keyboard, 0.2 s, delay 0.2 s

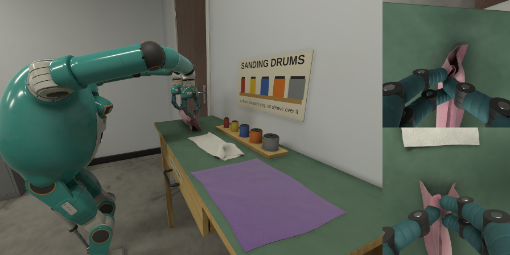R -8 201 922, 4 100 1, -94 4 -34, 0, tips 0 -15 144, 12 1 145, -12 2 145. L -83 199 1150, 5 100 1, 94 -5 34, 0, tips 0 5 143, 12 -7 145, -12 1 144. Base. Camera 1160, -1 28 96, 100 5 0

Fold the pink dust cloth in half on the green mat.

R> a14 f5 s5 l1 L> a15 f6 s5 l1
